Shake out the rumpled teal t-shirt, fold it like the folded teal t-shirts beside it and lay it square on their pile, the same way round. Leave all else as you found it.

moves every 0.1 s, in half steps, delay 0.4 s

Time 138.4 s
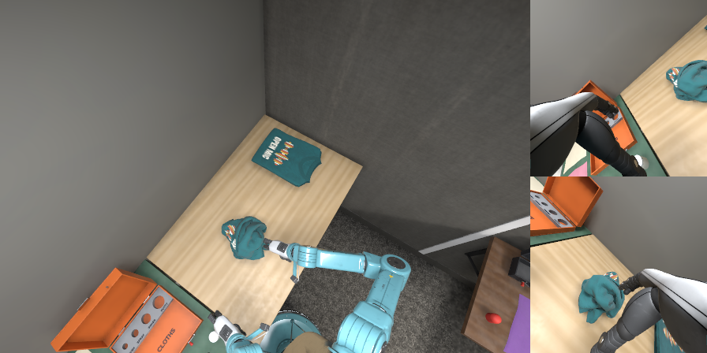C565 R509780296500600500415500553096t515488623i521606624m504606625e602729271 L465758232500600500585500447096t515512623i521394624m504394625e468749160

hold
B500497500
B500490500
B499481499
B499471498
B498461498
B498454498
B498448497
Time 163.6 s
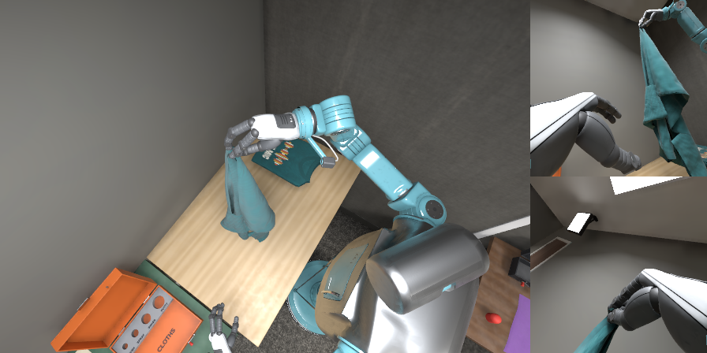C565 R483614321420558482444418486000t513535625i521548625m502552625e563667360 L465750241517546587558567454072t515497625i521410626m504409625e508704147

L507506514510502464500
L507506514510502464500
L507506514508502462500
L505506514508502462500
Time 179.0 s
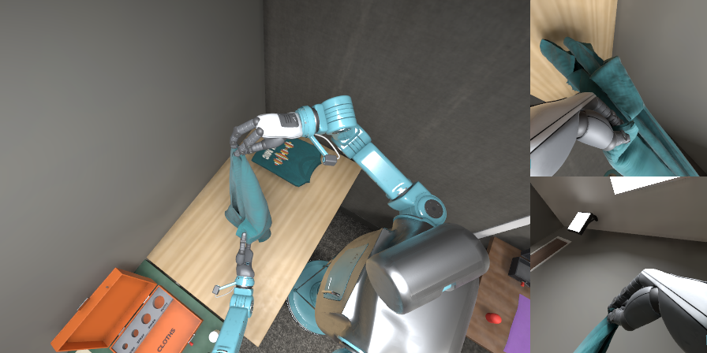C565 R485618324420558482444418486000t513535625i521548625m502552625e565671364 L480718301508431572493428431000t516461625i521449626m504453625e473681200

hold
hold
hold
R502502504 L496494496501498514500e501504486
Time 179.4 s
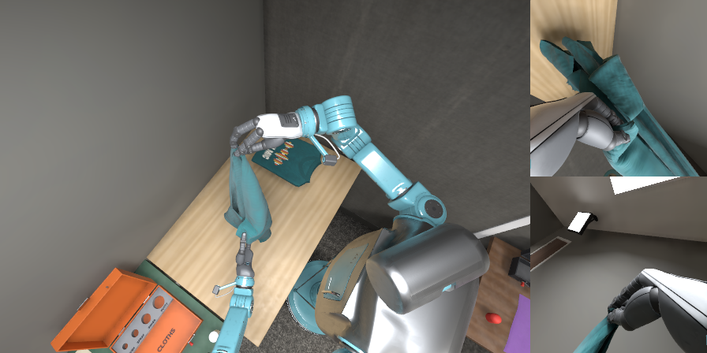C565 R485618324420558482444418486000t513535625i521548625m502552625e565671364 L480718301508431572493428431000t516461625i521449626m504453625e473681200

R506504508 L490490492503496528500e503510472
R508504510 L488488489504496534500e503514468
R506506510 L490488490502498534500e503516468
R506504510 L488484489504496536500e503508470
R506506508e502504504 L488486489504496536500e505512472
R508504508 L488486489504496534500e507516472
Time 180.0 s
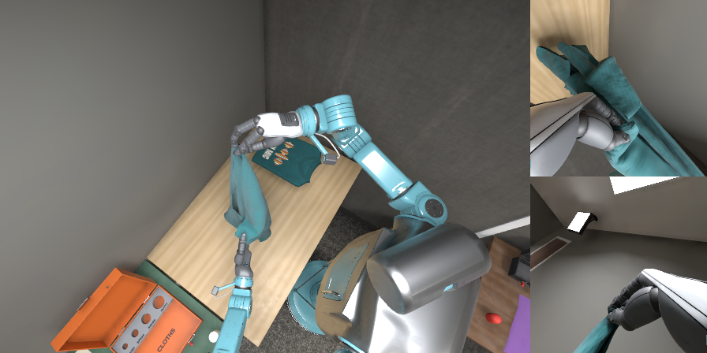C565 R486618325420558482444418486000t513535625i521548625m502552626e565671365 L479716300514431571501428430000t516461625i521449626m504453625e473682197

R508504510 L488488489504496534500e507512472
R506506510 L488488489504498534500e507512476
R506504510 L488486491504498534500e507508476
R506504510 L490486490502496534500e509510474
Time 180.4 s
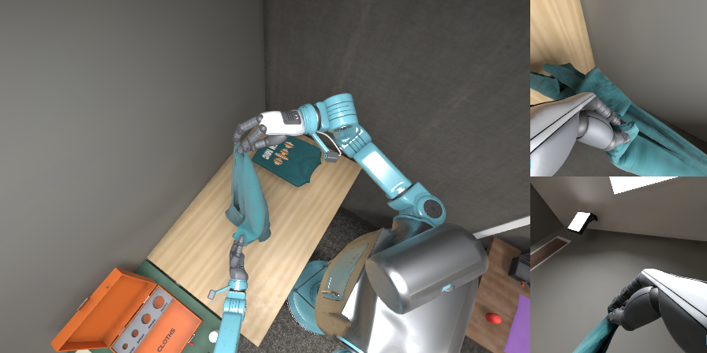C565 R487619327421558482444418486000t513535625i521548625m502552626e566673366 L478714298530435570521433429000t516461625i521449626m504453625e475685191

R507506512 L491484488502494534500e509506474
R513510521500500496500 L487472481499490530500e514496467
R519516531502500490500 L485460475495486526500e520486453
R522516535503500488500 L485452471491484524500e527484445
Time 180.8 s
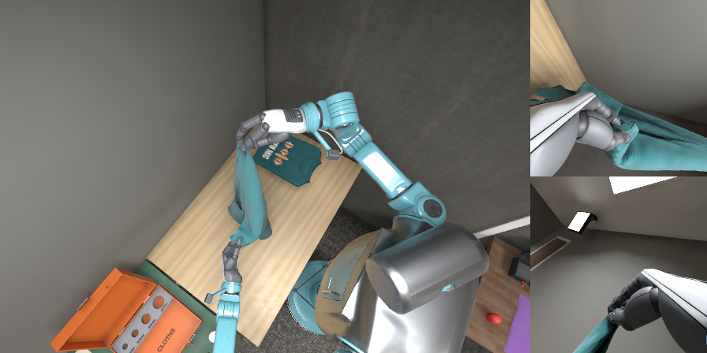C565 R488621329420558482444418486000t513535625i521548625m502552626e567675367 L476711295544443569539443428000t516460625i522449626m503453625e476687185

R524516535503500488500 L485452471491484524500
R522518535503500488500 L485454471491482524500
R520518535503500488500 L485456473491482524500
R520518535503500488500 L483454473491482522500
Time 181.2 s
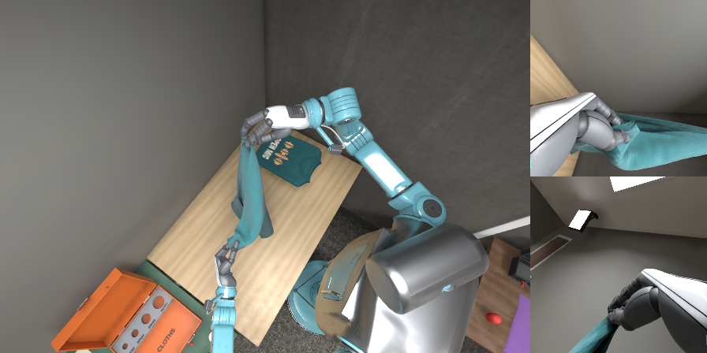C565 R491623334422560482441420486000t513535625i521548625m502552625e570676369 L473706292551455573556453432000t516460625i522449626m504453625e480687177

R522518535503500488500 L483452471491482522500
R522518537503502488500 L485452471491484524500
R522516535503502488500 L487454473491484524500
R522516535503500488500 L485454473493482524500
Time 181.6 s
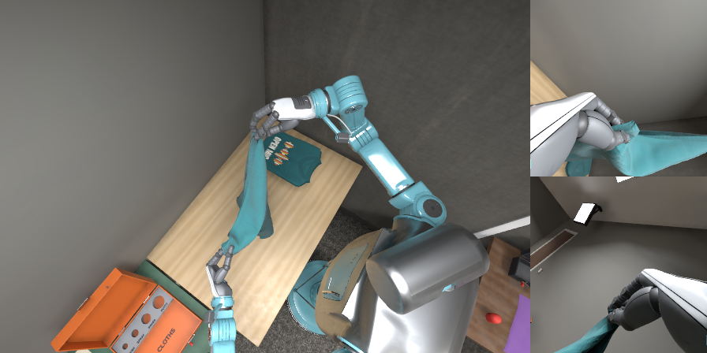C565 R496627341428567483435426485000t513535625i521548625m502552625e574676373 L470697286547469582572459443000t516460625i522449626m504453625e486685167

R520518535500500490500 L483456473491482524500
R517522527490508492500 L487462483487488521500
R513524517480516493500 L492468494481494521500
R509524512474520493500 L496472500479498519500
